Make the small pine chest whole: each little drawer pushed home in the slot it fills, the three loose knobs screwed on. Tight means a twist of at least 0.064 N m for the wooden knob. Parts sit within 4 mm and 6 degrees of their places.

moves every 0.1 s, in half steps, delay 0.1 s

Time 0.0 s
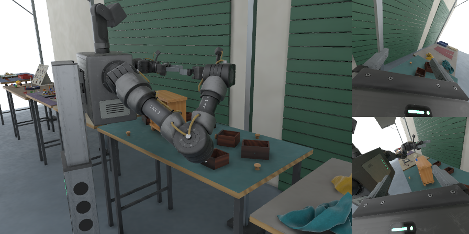C516 R516538551459507591591513540110e509576453 L506547675598507480480499402110e396574724

hold
L507502498503504500500
L518504491504512501500
L537508481508524499500
L558514468514538499500
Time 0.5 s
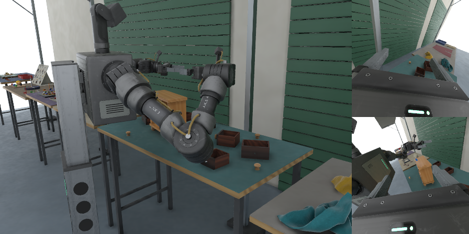C516 R516538551459507591591513540110e509576453 L509548674596508475475501403110e398574724

L572520458520548498500
L578524453524556497500
L577528449525558495500
L571532447526558493491
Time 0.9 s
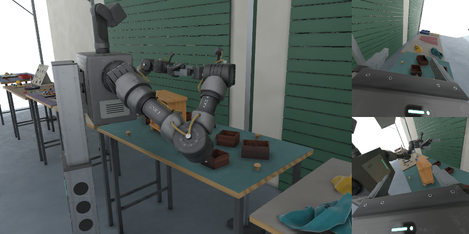C516 R516538552459507591591513540110e509576453 L523552666583512445444515419110e414578721

L560536444529556493500
L553542443532556493473
L542548444532556493500
L532556443532556493478
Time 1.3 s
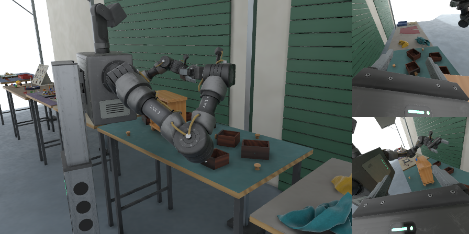C516 R516538552459507591591513540110e509576453 L535560654556522420418532452083e437571717

L519562446535556493500
L510566448535554493479e590402461
L500564456534550494500e577398458
L495562462529544496500e566404456
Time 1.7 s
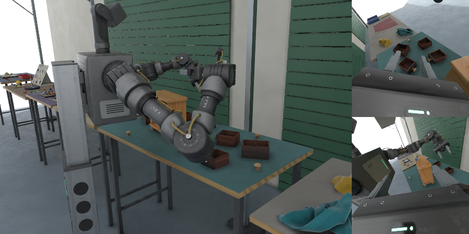C516 R516538552459507591591513540110e509576453 L539573643524540411410543495048e457555709

L491558467527540496484e557410454
L488564464528542498500e556406443
L484570463531544497500e558412431
L478578461533546499494e558426415
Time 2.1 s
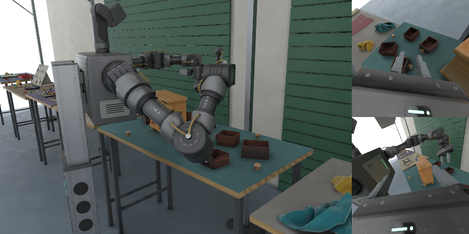C516 R516538552459507591591513540110e509576453 L537585636499556417415543530032e470536699

L475584455534548500500e561442400
L467592449537548502500e561460384
L462596442541548503500e560474370
L455594436542540506500
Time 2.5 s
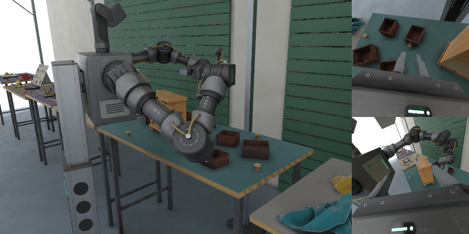C516 R516538552459507591591513540110e509576453 L532602626474573437431531566026e482524679

L448592425541532511500
L445580425534520513500
L446568431528510513500
L453556447518502510500
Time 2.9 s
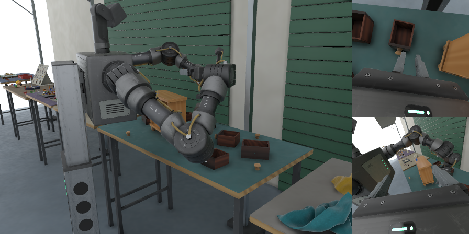C516 R516538551459507591591513540110e509576453 L522619611457583465445507583026e491525654

L467544467509500505500
L482528485
L491512495
hold
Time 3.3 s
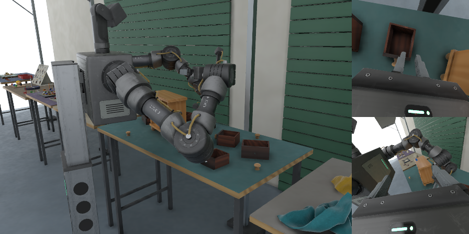C516 R516538552459507591591513540110e509576453 L516627605454584470445500584026e493530647

L500500500
hold
L500502500
L494510498
L487520494
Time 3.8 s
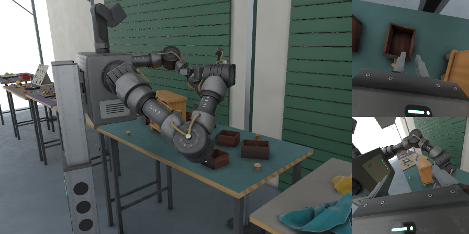C516 R516538551459507591591513540110e509576453 L516628605455584470445500584026e493530647

L479532490
L479538488
L479536488
L485528490
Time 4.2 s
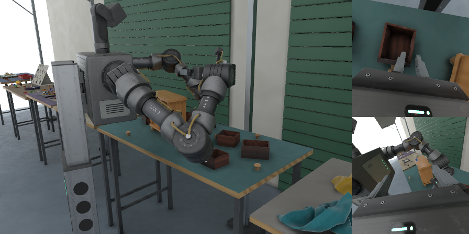C516 R516538551459507591591513540110e509576453 L512635603454584470445500584026e493535647

L490516494
L496506499
hold
L502500501500498500474
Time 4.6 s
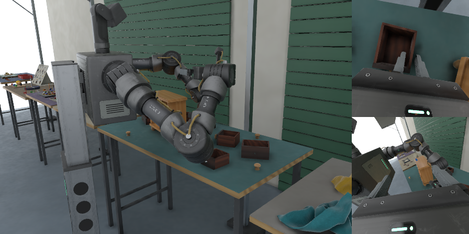C516 R516538551459507591591513540110e509576453 L510637602454584470445500584026e493536647

hold
hold
hold
hold
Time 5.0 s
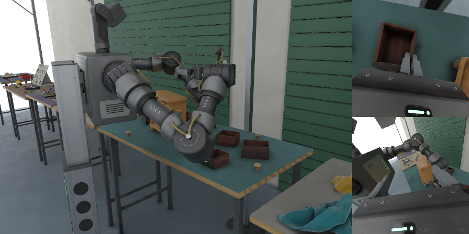C516 R516538551459507591591513540110e509576453 L511637602455584470445500583005e493536647

hold
L500484500
L500466500500498500500
L506442505500486500500
L512426510500470500500
L524408518500450500500
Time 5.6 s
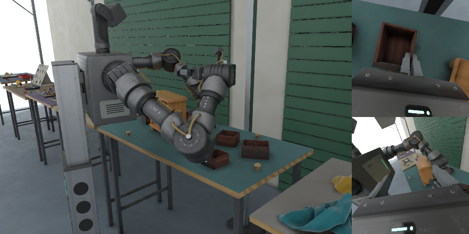C516 R516538551459507591591513540110e509576453 L511631602456584469442500581005e492531650

L530396523499434502500
L535390527497426500500
L538388527497424500500e449470611
L538388527500424500500
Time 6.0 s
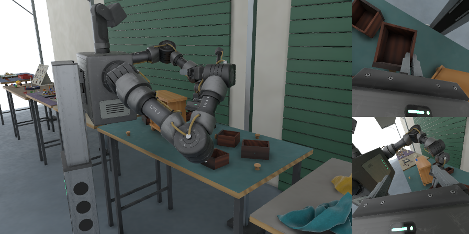C516 R516538552459507591591513540110e509576453 L517611606473584453414500550005e486522671

L538388527500426500500
L540388531500424500500
L540390531499426502500
L537396531499428502500
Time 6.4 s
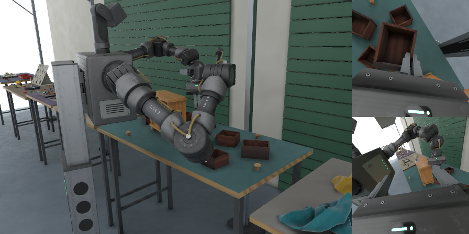C516 R516538551459507591591513540110e509576453 L525589612501584446400500500005e475514688

L532404527500434500500
L525428521500450500500
L517452514500468500500
L508480506500486500500
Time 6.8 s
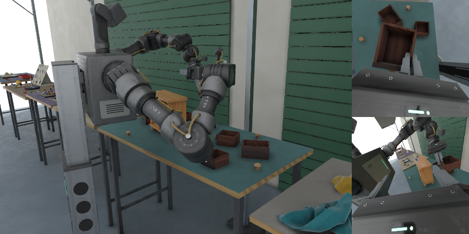C516 R516538552459507591591513540110e509576453 L531570618524584451410500456005e468506693

L503494503
hold
hold
hold
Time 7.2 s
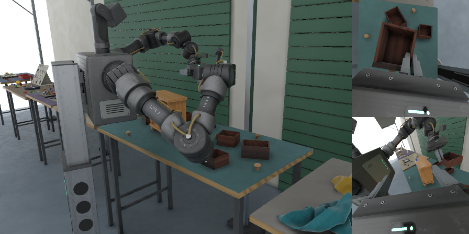C516 R516538552459507591591513540110e509576453 L533567618527584453413500450005e467504693

hold
B499500501
B494500507
B484500520
R494498500 L493496502 B472499536
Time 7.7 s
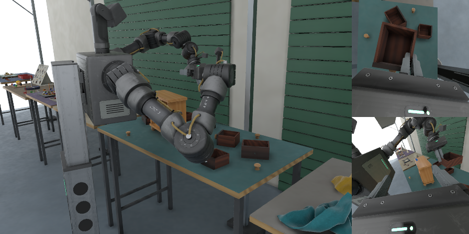C516 R516538552458507591590513541110e508576453 L532567619527584453413500450005e465504693

L487494502500498497500 B461498549
B452497558
R490496501 B446497565
L499498499 B442496570
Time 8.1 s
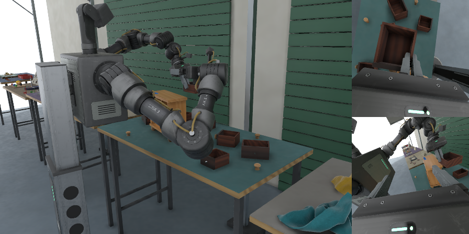C516 R503538560446507584584513553110e510576461 L509567629534584457422500438005e433504693

R500500497 L500498497 B442496571
B442496570
B446497565
B452497557
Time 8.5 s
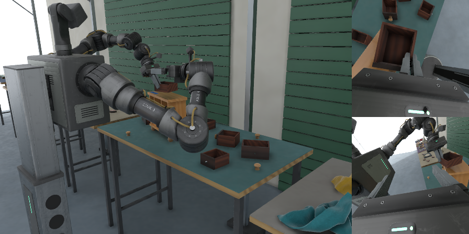C516 R481538568429507570570513570110e509576474 L472567637542584466437500422005e383504683

B461498547
B470499535
R509502501 L509504501 B481499522
R506502500
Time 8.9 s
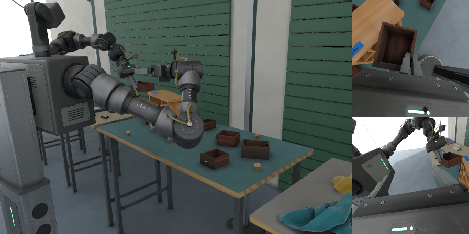C516 R463537570420507559559513580110e506576481 L444567636547584473449500414005e351504670

L507502502
hold
hold
R497498497
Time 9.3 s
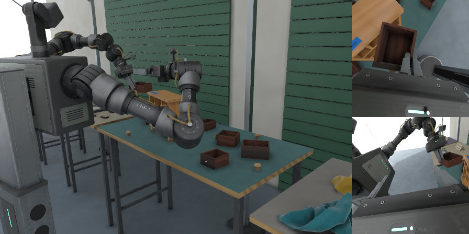C516 R463538571419507558558513580110e506576481 L443567636547584473450500413005e349504668

hold
hold
hold
R501502504 L503502501500498500500
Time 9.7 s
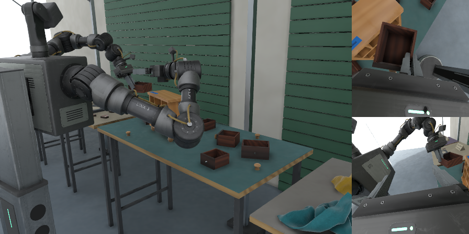C516 R462537570419507558558513580110e506576482 L443567636547584473451500413005e348504668

R504506516497504499500 L502514506500490500500
R506512536494508496500 L501530515500478500500
R512524570490516491500 L504560528500460500500
R520536603486522486489 L508584542500442500500
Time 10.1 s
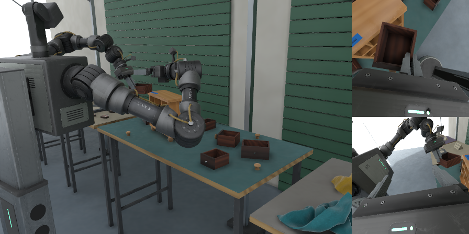C516 R463539574420509560560514579110e507575483 L443570637549584477457500410005e349506669

R525546625481528483500 L511604549500428500500
R528550632481530483461 L511610554499424498500
R530550632481530483500 L507608550500424500500
R530550632481530481460 L506602547502426499500e553554487
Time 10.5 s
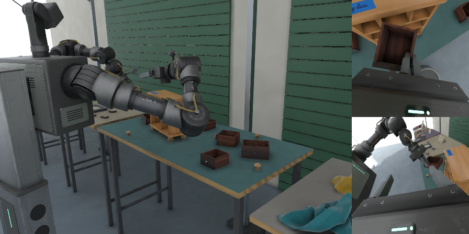C516 R469549600435526571576515564081e512570505 L445592648554584504508499400005e355521670

R528548630481532481469 L508580540502442499500e553542483
R528550632481532481460e500468606 L511558532502458499500e545530484
R531550633481532481500 L520532525500476500500
R531550633481532481500 L524514521
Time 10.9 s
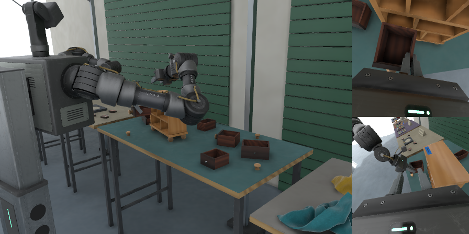C516 R474557623451541577587513548031e512566521 L447606655550584522542500409005e362526668

R529548630481532481500 L519500512500498500500
R529546628481532481500
R527544618483530483500
R524542604484526485500
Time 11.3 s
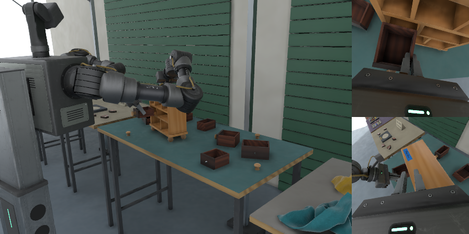C516 R480567649474556579596507527020e508560544 L451608658548584525546500411005e365528666

R517542572490520489500
R511540543494512494500
R504540516
R501534504
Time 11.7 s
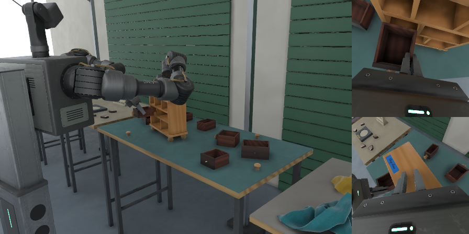C516 R484576665489564576599500514020e501556558 L451608658549584525546500411005e365528666

R500530500
R500522500
R500522500
hold
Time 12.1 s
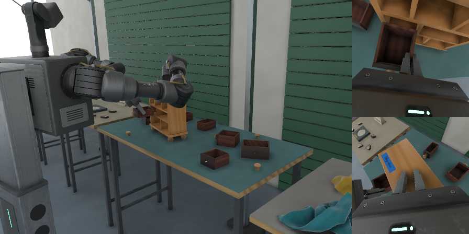C516 R484580666490563577599500513020e501560557 L451608657549584525546500411005e365528666

R503522501
hold
hold
hold
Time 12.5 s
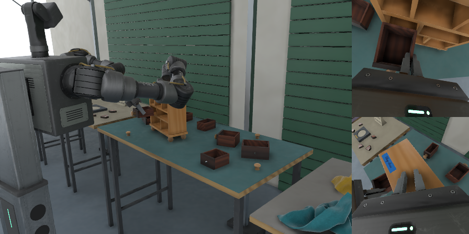C516 R484580666490563577599500513020e501560557 L450608657549584525546500411005e365528666

hold
L504502505
hold
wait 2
L510502505
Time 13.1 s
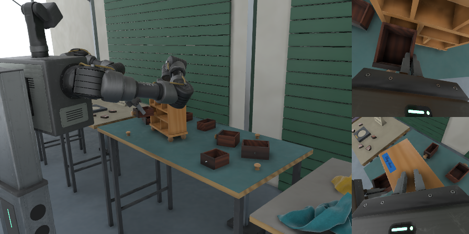C516 R484580666490563577599500513020e501560557 L451608658549584525546500411005e365528666

L520500508499498503500
L527500510
L528500513
L526502514
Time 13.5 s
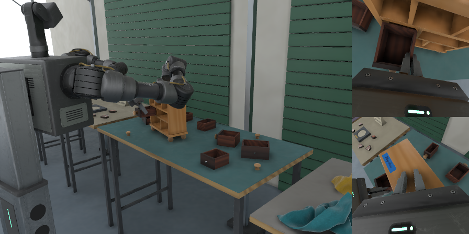C516 R484580666490563577599500513020e501560557 L454608659547585525546500411005e368528665

L524502515
hold
L511502507
hold
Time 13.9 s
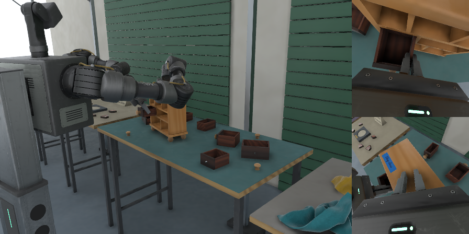C516 R483580666490563577599500513020e501560557 L457608660547585525547500412005e370529663

hold
hold
L517502511
L532502518
L540502522
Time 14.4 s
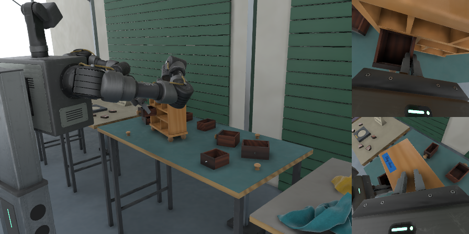C516 R483580666490563577599500513020e501560557 L458608661547585525547500412005e371529663

L540502522500502500513
L527502516
hold
L506504504
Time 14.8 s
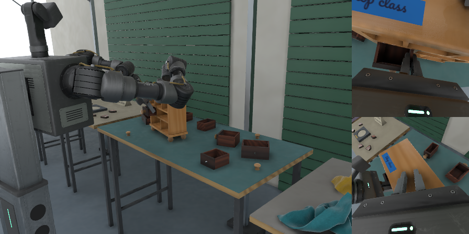C516 R484580666490563577599500513020e501560557 L465607664547585524546500411009e375530660

L501502502
L496490499
L488474496500498500500
L480458490
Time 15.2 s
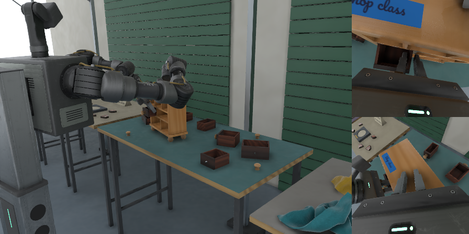C516 R484580666490563577599500513020e501560557 L464607664547585524546500411018e375529660

L471452489501498497510
L460464495506500492500
L451482507509500484523
L443500514512502479500
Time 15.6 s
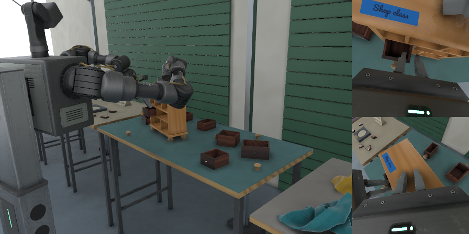C516 R484580666490563577599500513020e501560557 L459598662549583526547500412028e369523664

L440512515513502476505
L452530513510500480500e434534534
L474546509506500487500e461542520
L497560510e486548509
